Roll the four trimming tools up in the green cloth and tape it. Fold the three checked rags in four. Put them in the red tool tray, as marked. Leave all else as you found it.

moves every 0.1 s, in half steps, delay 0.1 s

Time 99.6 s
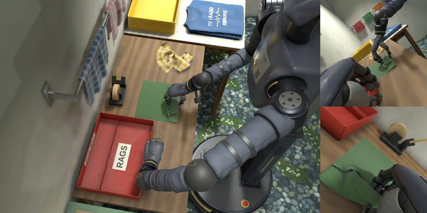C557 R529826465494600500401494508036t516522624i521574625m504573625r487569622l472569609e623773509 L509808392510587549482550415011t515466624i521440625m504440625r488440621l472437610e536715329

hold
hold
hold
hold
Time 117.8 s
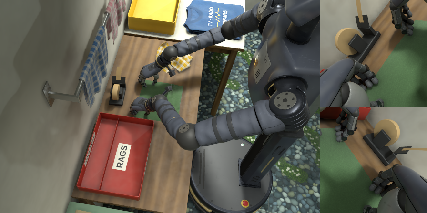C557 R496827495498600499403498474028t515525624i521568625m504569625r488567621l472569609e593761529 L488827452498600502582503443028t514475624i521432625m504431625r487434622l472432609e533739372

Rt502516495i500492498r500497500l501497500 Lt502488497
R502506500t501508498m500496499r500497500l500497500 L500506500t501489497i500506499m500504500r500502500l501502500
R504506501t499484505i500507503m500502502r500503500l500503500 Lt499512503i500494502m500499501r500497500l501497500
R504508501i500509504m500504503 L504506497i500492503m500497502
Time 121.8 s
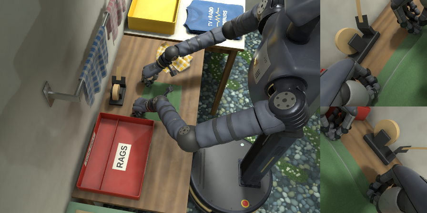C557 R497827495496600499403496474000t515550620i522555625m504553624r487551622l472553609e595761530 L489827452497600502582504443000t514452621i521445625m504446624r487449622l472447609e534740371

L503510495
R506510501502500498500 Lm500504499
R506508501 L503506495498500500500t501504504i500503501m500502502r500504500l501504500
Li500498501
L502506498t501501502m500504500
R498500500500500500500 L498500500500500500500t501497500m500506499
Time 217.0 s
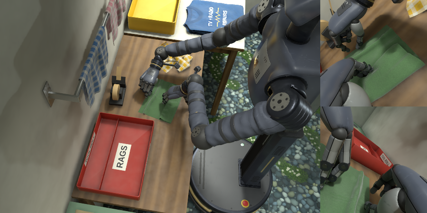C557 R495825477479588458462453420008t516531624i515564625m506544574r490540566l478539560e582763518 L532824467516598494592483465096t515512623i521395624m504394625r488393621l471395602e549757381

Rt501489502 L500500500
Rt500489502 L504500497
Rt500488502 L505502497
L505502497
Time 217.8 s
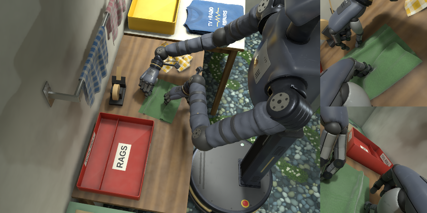C557 R495825477479588458462453420008t516531624i515564625m506544574r490540566l478539560e582763518 L535824466516599494592483465096t515512623i521395624m504394625r488393621l471395602e549757380

R504514497 L505502497
Rt499487502 L505502497
Rt499486502 L508502498i501499500
L508502498
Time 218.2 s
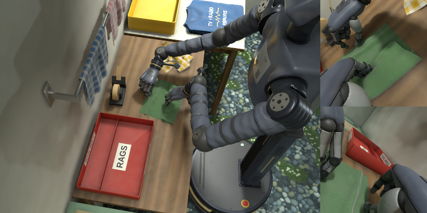C557 R495825477479588458462453420009t516530624i515564625m506544574r490540566l478539560e582763518 L536824466516599494592483465096t515512623i521395624m504394625r488393621l471395602e550758380

R504512497
hold
R504514499
hold
Li500501500
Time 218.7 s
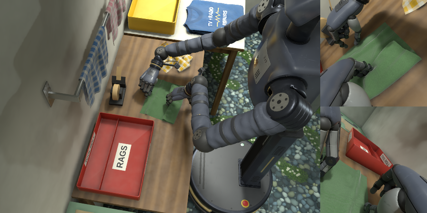C557 R495825477479588458462453420010t515529624i515564625m506544574r490540566l478539560e582763518 L537824465516599494592483465096t515512623i522393624m504394625r488393621l471395602e550758379

hold
Li499501500
L500500500
hold
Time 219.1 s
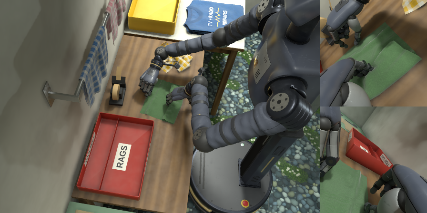C557 R495825477479588458462453420010t515529624i515564625m506544574r490540566l478539560e582763518 L537824465516599494592483465096t515512623i521394624m504394625r488393621l471395602e550758379

hold
hold
Rt499488501
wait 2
Li501500500
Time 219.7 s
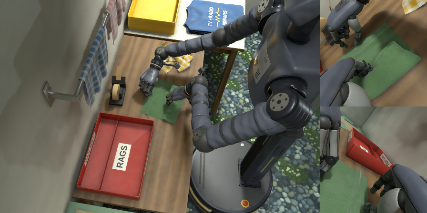C557 R495825477479588458462453420010t515529624i515564625m506544574r490540566l478539560e582763518 L537824465516598494592483465096t515512623i521394624m504394625r488393621l471395602e550758379

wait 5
Rt500489502
hold
hold
hold
L502500498
L505500497
L505502497
L506502499i499500500
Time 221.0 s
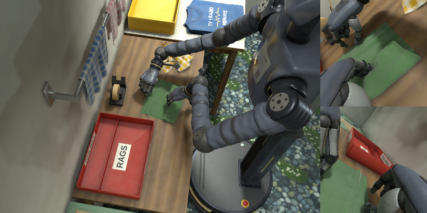C557 R495825477479588458462453420010t515529624i515564625m506544574r490540566l478539560e582763518 L538824465516599494592483465096t515512623i522394624m504394625r488393621l471395602e550758379

Rt500489502 L506502499
L506500499i499501501
L505500497
L505502497
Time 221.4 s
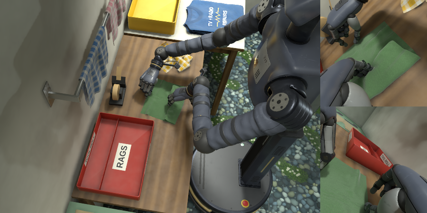C557 R495825477479588458462453420010t515529624i515564625m506544574r490540566l478539560e582763518 L539824465516599494592483465096t515512623i521393623m504394625r488393621l471395602e551759378

Rt500489502 L505502497i500503501
L505502497
Rt500490502 L505502497i501503501
L505502497
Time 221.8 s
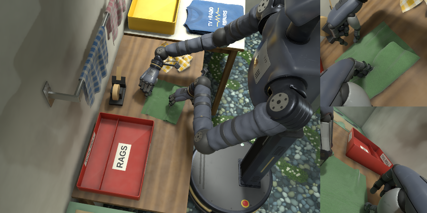C557 R495825477479588458462453420009t515529624i515564625m506544574r490540566l478539560e582763518 L540824464516599494592483465096t515512623i521393624m504394625r488393621l471395602e551759378

hold
Li500504501m500500501
Li500505501
Rt500489502 Li500506502
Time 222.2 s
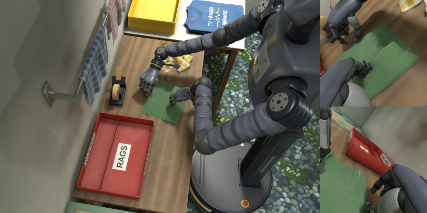C557 R495825477479588458462453420009t515530624i515564625m506544574r490540566l478539560e582763518 L541824464516599494592483465096t515512623i521393624m504394625r488393621l471395602e551759377

Li500506502
Li500507502
Li500508502
Li499508502
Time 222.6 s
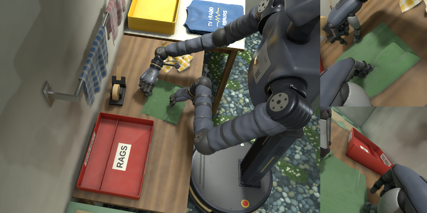C557 R495825477479588458462453420009t515530624i515564625m506544574r490540566l478539560e582763518 L541824464516599494592483465096t515512623i521396624m504394626r488393621l471395602e551759377

Li499507502
Li499505501
L498500502500500498500
hold
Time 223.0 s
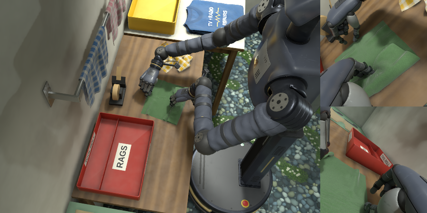C557 R495825477479588458462453420009t515530624i515564625m506544574r490540566l478539560e582763518 L541824464516599494592483465096t515512623i520403626m504394626r488393621l471395602e552759377

L498500500
Li501501500
hold
Rt499488502
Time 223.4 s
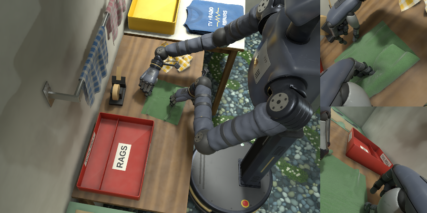C557 R495825477479588458462453420009t515530624i515564625m506544574r490540566l478539560e582763518 L541824464517598494592482465096t515512623i520405626m504394626r488393621l471395602e551759377

hold
Li500501501
hold
Li500501500
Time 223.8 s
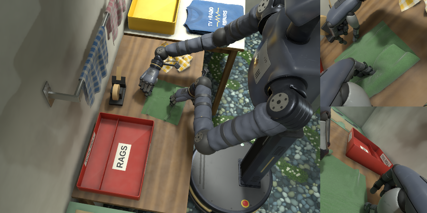C557 R495825477479588458462453420009t515529625i515564625m506544574r490540566l478539560e582763518 L541824464517598494592482465096t515512623i521404627m504394626r488393621l471395602e551759377

L498502500
Rt499488501 Li500499500
L500502500i500499500
L504502499
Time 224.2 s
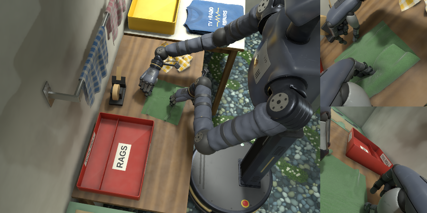C557 R495825477479588458462453420009t515529624i515564625m506544574r490540566l478539560e582763518 L541824464517598494592482465096t515512623i521403627m504394626r488393621l471395602e552759377

L504502499i500494499
L504502497i500493498
L505502497i500493498
hold
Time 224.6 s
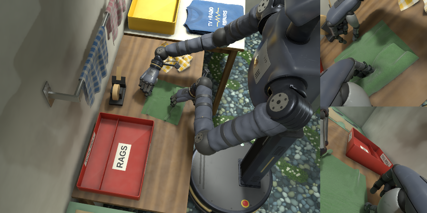C557 R495825477479588458462453420010t515529624i515564625m506544574r490540566l478539560e582763518 L542824463517598494592482465096t515512623i521397625m504393626r488393621l471395602e552760377

L504502499m500501499
L504502499
L505502497
Rt500489502 L504500497
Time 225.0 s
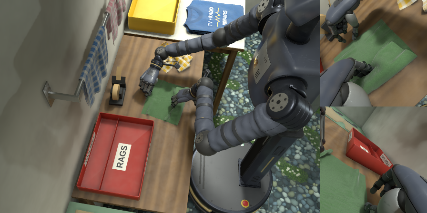C557 R495825477479588458462453420010t515529624i515564625m506544574r490540566l478539560e582763518 L544825463517598494592482465096t515512623i521394624m504394625r488393621l471395602e552760377

Lm500500501
hold
hold
hold
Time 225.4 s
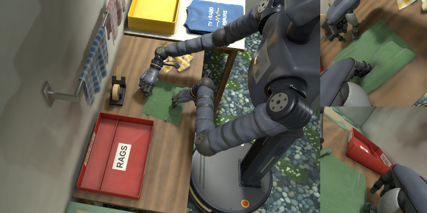C557 R495825477479588458462453420009t515529624i515564625m506544574r490540566l478539560e582763518 L544824463517598494592482465096t515512623i521394624m504394625r488393621l471395602e553760376

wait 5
Li500502500
hold
Lm500500499
hold
